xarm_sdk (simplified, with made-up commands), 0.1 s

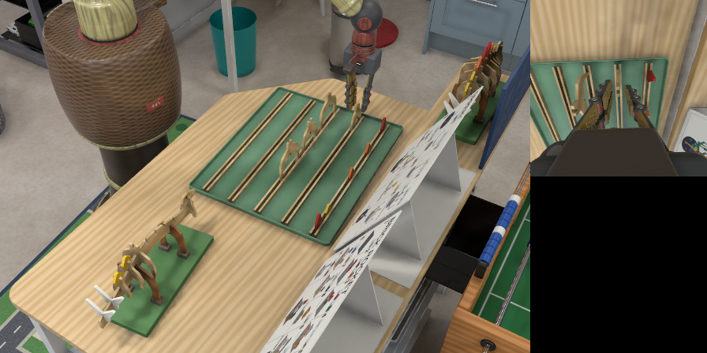R 639 397 93, 0 0 -100, 96 28 0, 26. Base. Camera 1472 -710 1171, -53 47 -71, 69 72 -3
arm.set_servo_cartesian([639.5, 396.8, 92.8, -179.9, 0.0, 106.3])
arm.set_gripper_position(167)
base.move(0.0, 0.0, 0.0)

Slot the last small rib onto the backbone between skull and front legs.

arm.set_servo_cartesian([639.6, 396.5, 89.8, -179.9, 0.0, 106.3])
base.move(0.0, 0.2, 0.0)
